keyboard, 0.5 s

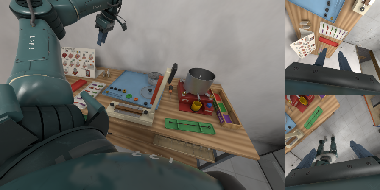R 365 34 58, 0 100 0, 77 0 -63, 110. L -234 144 602, -52 85 8, -15 0 -99, 38. Base. Head 39 43. Camera 1421, 0 68 73, 100 0 0

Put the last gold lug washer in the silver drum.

L> a19 f131 w14 e2
